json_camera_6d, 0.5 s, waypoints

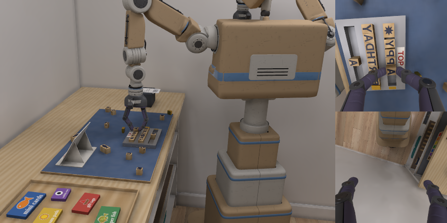R 370 -365 1813, -2 94 35, -99 2 -12, 126, tips 0 -74 146, 0 74 147. L -131 67 1478, -2 94 35, -99 -7 13, 15, tips 0 16 146, 0 -15 147. Base. Camera 629, 2 -94 -35
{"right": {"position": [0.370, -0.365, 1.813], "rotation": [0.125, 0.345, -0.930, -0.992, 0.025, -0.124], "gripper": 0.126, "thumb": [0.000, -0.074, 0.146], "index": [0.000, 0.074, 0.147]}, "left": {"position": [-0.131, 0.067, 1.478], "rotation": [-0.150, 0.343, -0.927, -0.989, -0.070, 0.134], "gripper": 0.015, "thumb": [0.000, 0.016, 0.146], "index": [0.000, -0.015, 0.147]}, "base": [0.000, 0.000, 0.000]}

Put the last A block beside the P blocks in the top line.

{"right": {"position": [0.370, -0.365, 1.812], "rotation": [0.125, 0.346, -0.930, -0.992, 0.025, -0.124], "gripper": 0.126, "thumb": [0.000, -0.074, 0.146], "index": [0.000, 0.074, 0.147]}, "left": {"position": [-0.132, 0.075, 1.481], "rotation": [-0.149, 0.342, -0.928, -0.989, -0.070, 0.133], "gripper": 0.000, "thumb": [0.000, 0.007, 0.143], "index": [0.000, -0.002, 0.141]}, "base": [0.000, 0.000, 0.000]}
